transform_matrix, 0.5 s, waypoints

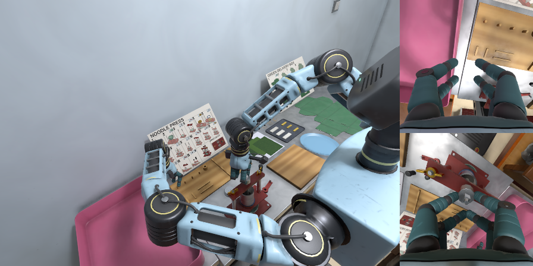R 356 113 242, 0 1 -100, -50 87 0, 22, tips 18 -19 129, 19 19 130, -19 5 125, -19 -5 125. L 564 330 175, 0 0 -100, 18 -98 0, 28, tips 18 22 131, 19 -22 131, -19 -23 131, -19 23 131. Base. Camera 11 429 832, 70 -37 -61, -57 -80 -17
right matrix: -0.866 -0.499 0.000 0.356 -0.499 0.866 0.005 0.113 -0.002 0.005 -1.000 0.242; gripper: 0.022; thumb: 0.018 -0.019 0.129; index: 0.019 0.019 0.130; middle: -0.019 0.005 0.125; ring: -0.019 -0.005 0.125
left matrix: 0.984 0.176 0.003 0.564 0.176 -0.984 -0.002 0.330 0.003 0.002 -1.000 0.175; gripper: 0.028; thumb: 0.018 0.022 0.131; index: 0.019 -0.022 0.131; middle: -0.019 -0.023 0.131; ring: -0.019 0.023 0.131
base: 0.000 0.000 0.000

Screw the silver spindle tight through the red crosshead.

right matrix: -0.917 -0.398 0.001 0.357 -0.398 0.917 -0.004 0.111 0.000 -0.004 -1.000 0.242; gripper: 0.009; thumb: 0.018 -0.015 0.128; index: 0.019 0.012 0.127; middle: -0.019 0.001 0.123; ring: -0.019 -0.001 0.122
left matrix: 0.984 0.176 0.004 0.564 0.176 -0.984 -0.001 0.330 0.004 0.002 -1.000 0.175; gripper: 0.029; middle: -0.019 -0.022 0.131
